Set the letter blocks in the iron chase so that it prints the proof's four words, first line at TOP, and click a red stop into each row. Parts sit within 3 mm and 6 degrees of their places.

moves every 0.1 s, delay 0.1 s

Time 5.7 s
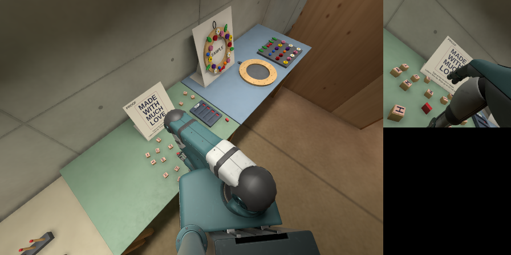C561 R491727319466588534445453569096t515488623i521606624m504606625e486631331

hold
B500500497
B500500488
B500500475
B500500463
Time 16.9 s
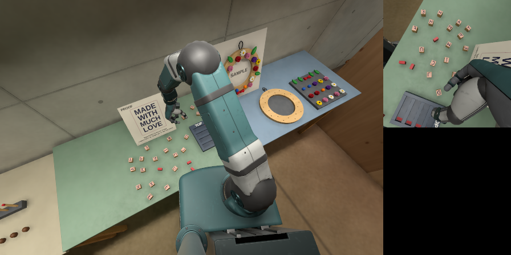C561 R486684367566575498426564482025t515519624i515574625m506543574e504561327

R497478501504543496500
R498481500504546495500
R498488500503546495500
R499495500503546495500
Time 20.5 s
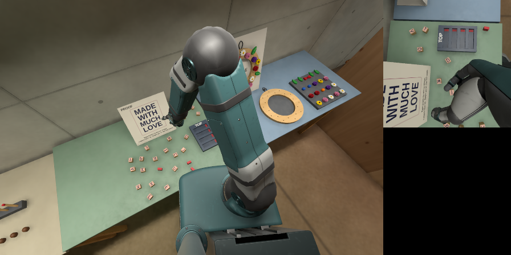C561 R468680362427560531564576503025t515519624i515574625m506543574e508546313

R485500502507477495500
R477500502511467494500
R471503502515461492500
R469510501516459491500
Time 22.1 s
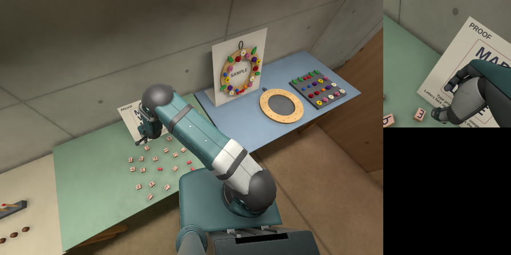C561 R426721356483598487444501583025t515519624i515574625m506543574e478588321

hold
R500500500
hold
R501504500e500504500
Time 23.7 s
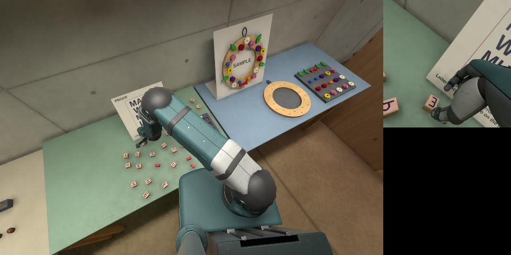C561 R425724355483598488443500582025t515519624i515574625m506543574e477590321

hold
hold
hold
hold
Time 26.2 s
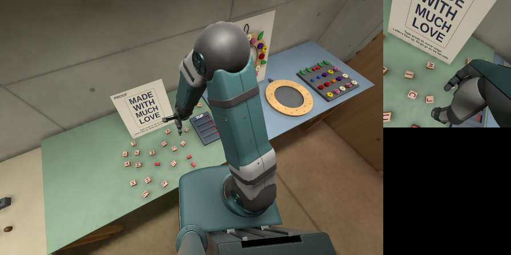C561 R484684351500592460477539589024t515519624i515574625m506544574e513545314

B489500535
B486499544
B484499552
R499500499 B481499558
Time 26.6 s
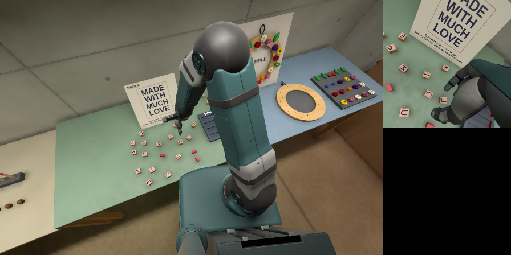C561 R484684351500592460477539589024t515519624i515574625m506544574e514545316

B479499565
B477498571
B475498576
B474498578
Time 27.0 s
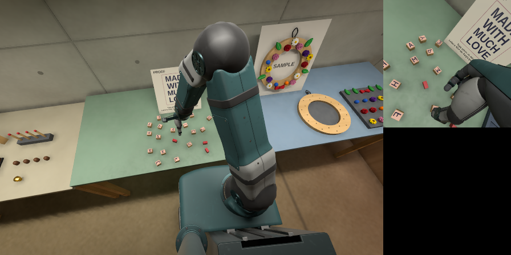C561 R483684351500592460477539589024t515519624i515574625m506544574e515545316

B474498578
B474498580
B475498579
B475498577
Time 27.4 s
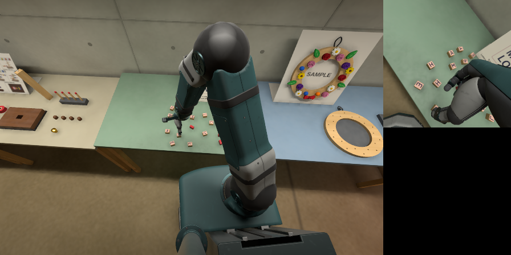C561 R483684351500592460477539589024t515519624i515574625m506544574e515545317

B476498573
B478498568
B480498562
B481499555
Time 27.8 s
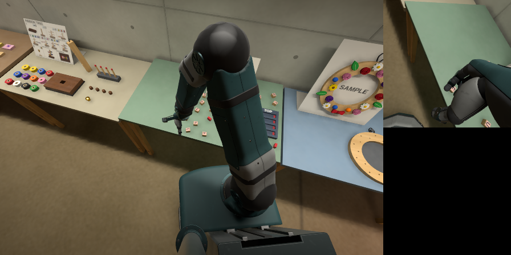C561 R483684351500592460477539589024t515519624i515574625m506544574e514545316

B484499547
B487499540
R501500501 B491499531
B494499521
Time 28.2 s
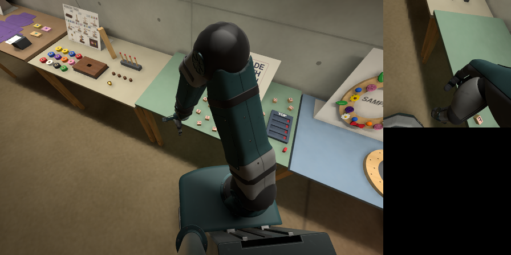C561 R483684351500592460477539589024t515519624i515574625m506544574e514545316

B497499511
B499499501
B500499491
B500499481
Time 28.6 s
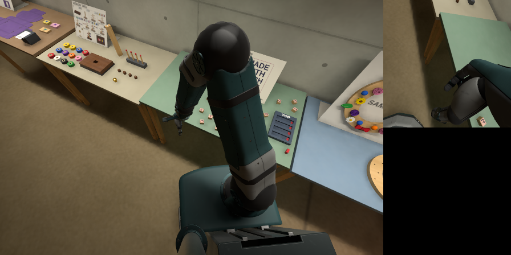C561 R484684351500592460477539589024t515519624i515574625m506544574e513545315

B500499471
R501500500 B500499462
B500499455
R501500501 B500499447
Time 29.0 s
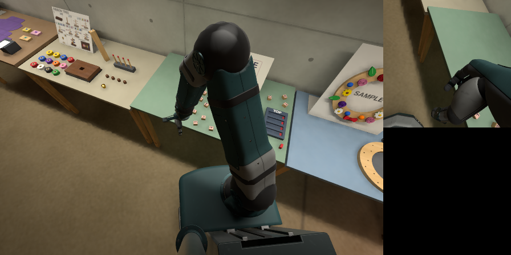C561 R484684351500592460477539589024t515519624i515574625m506544574e513545315

B500499440
B500499433
R501500500 B500499429
R501500500500501500500 B499499425
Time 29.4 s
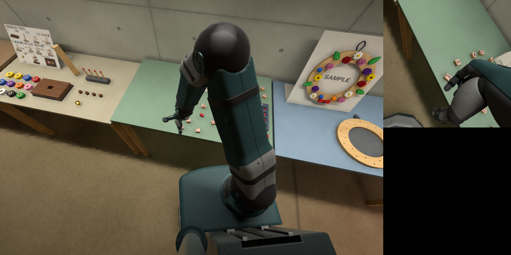C561 R484684351501592460478539589024t515519624i515574625m506544574e512545314

B499499422
B499499419
B500499418
B500499419
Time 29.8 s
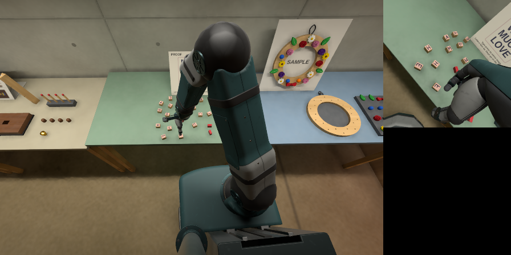C561 R484684351500592460478539589024t515519624i515574625m506544574e511545314

B499499421
B499499423
B499499426
B499499431
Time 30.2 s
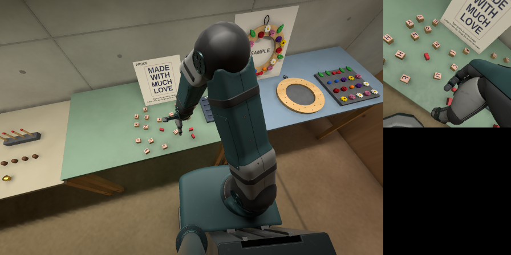C561 R484684351500592460478539589024t515519624i515574625m506544574e512545314

B499499437
B499499443
B499499451
B499499459
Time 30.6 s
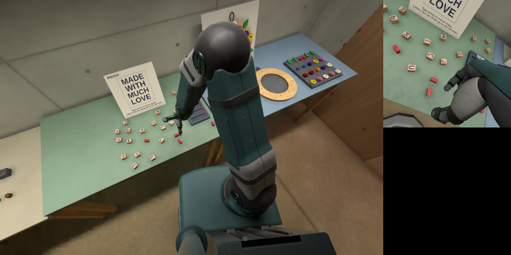C561 R484684351500592460478539589024t515519624i515574625m506544574e512545314

B499499467
B499499476
R500499499500499500500 B499499485
R499499499 B501499494
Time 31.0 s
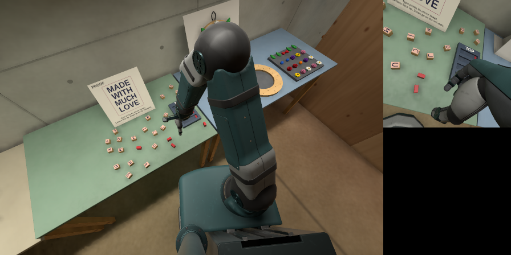C561 R484684351500592460478539589024t515519624i515574625m506544574e513545314

B510499499
B525499502
B539499509
B549500514
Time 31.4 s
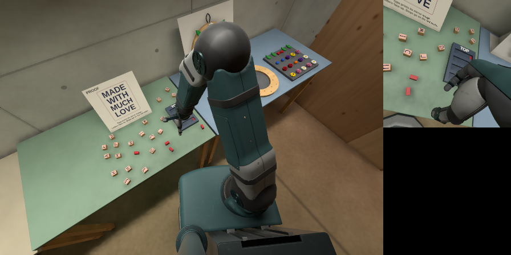C561 R484684351500592460477539589024t515519624i515574625m506544574e513545313

R499501501 B553501513
B550501511
B541501509
B527501508
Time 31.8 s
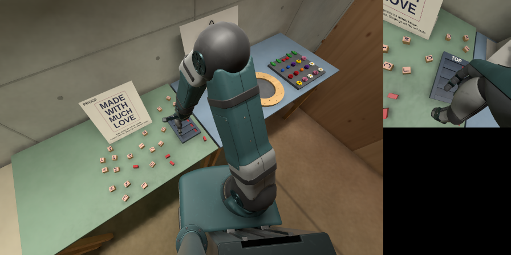C561 R484684351501592460478539589024t515519624i515574625m506544574e513545314

hold
hold
hold
hold
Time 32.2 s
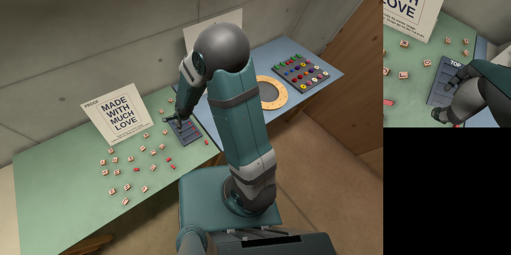C561 R484684351501592460477539589024t515519624i515574625m506544574e513545315

hold
hold
hold
hold
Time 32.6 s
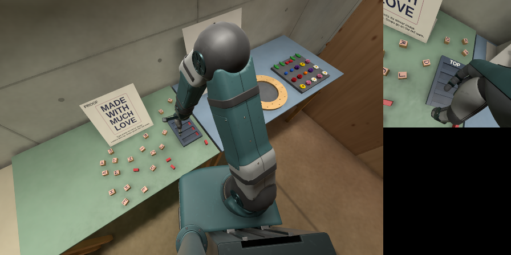C561 R484684351500592460478539589024t515519624i515574625m506544574e513545315

hold
hold
R493500502501495500500t500501500 B500500500
R484500504503489500500t500506499i500495499m500500499
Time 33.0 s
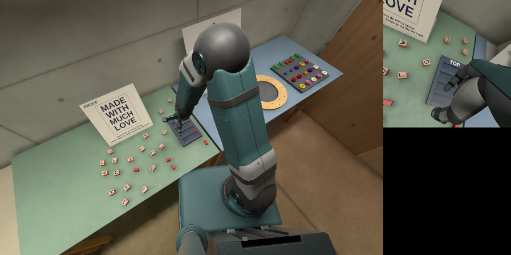C561 R483684351501592460477539589024t515519624i515574625m506544574e513545314

R469500507506481500500t500502500i500498500m500500501
R457499509509473499500t500506499i500495499m500500499
R448499508511468499500t500499500i500502500m500500501
R444500505512467499500i500501500
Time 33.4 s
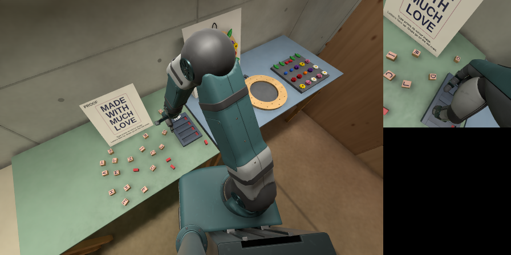C561 R469684355513595472449531580018t515524624i515571625m506543574e507548314

R442504502512467499500
R441509499513467499500
R440518496514468499500
R439526492514468499500
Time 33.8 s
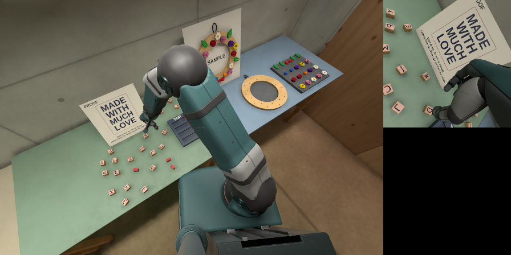C561 R445687357523597500416520550021t515522624i515573625m506543574e496554313

R439530489515468500500
R439532486516469500500
R440533483516470500500
R440533479516470500500
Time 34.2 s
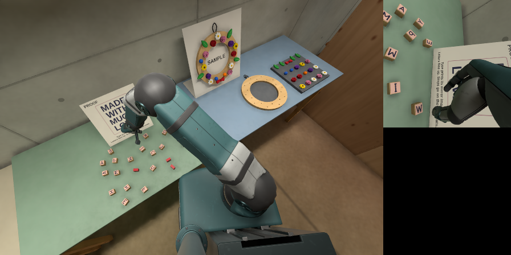C561 R419700354517593531402515510021t515522624i515573625m506543574e480570311

R440533476517470501500
R440533473518471502500
R442532471517472502500
R447530471516475502500
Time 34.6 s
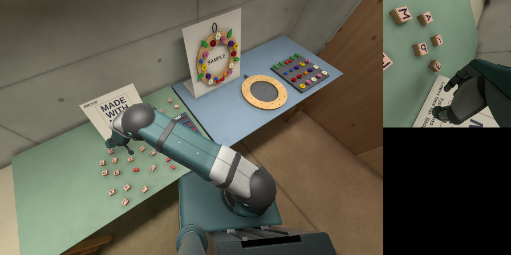C561 R392714346498582557406517471021t515522624i515573625m506543574e467589306

R461523477512482502500
R476514483508488501500
R488506490504494501500
hold
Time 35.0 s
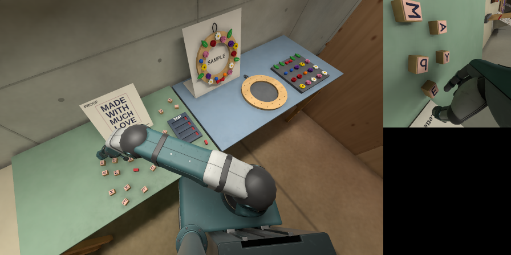C561 R377722338482572567415523452021t515522624i515573625m506543574e462606299

hold
hold
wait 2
R500509500
R500518500t500504500i500497500
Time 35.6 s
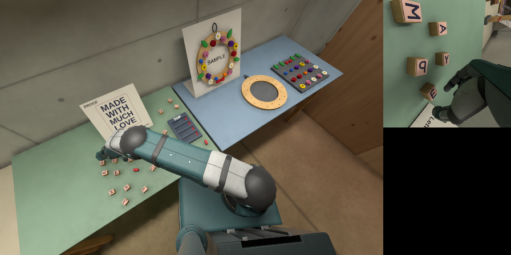C561 R377722337481572567415522452021t515522624i515573625m506543574e461607298

R500518500
R500513499
R501507499t500503500i500497500
R500503500t500503500i500497500
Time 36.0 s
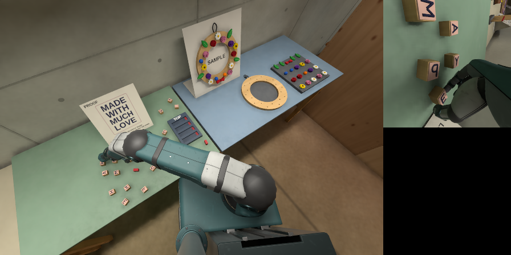C561 R377729337481572567415523452016t515526624i516570625m506543574e461613298

R500501500
Rt500503500i500497500
Rt499503500i499497500
hold
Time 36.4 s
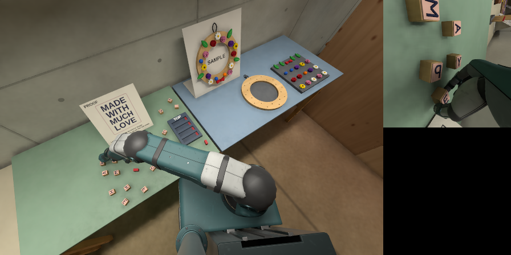C561 R377730337481572567415522452012t516528624i516568625m506543574e461614298

R500499500t500501500i500499500
R500494500t501506498i501494498m500500497
R502488500t502511497i502489497
R507483501501500501500m500500497
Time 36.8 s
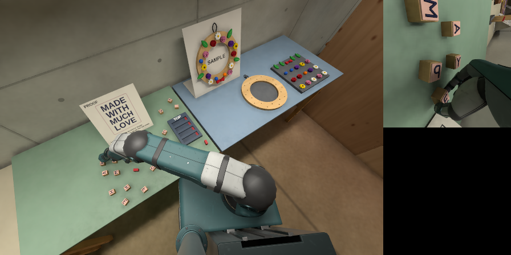C561 R377729337481572567415522452010t515530624i515567625m506543574e461613298

R515483503t501511497i501489497m500500497
R527489506502501501500m500500497
R538496508502502502500m500500497
R544499509502503502500m500500497
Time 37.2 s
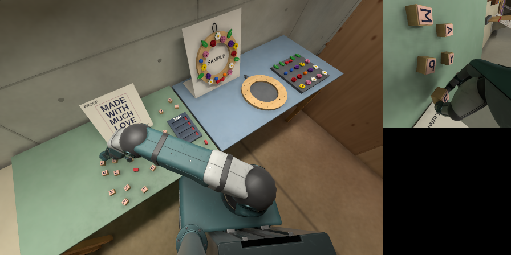C561 R383722338481570569414522453008t516531624i515566625m506544570e462603300

R544501508502503502500
R537506506502502502500m500500497
R527511504502501501500
R514513504501501500500m500500497
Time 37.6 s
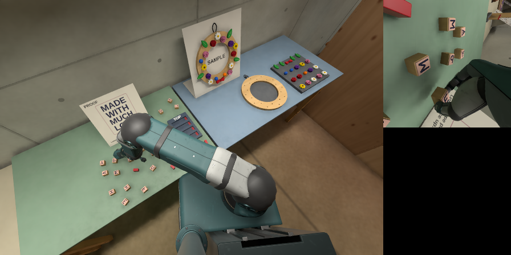C561 R401723341481567572412520457008t516531624i515566625m506544566e464597304

R506513503
R502510501
R500506500m500501499
R500503500
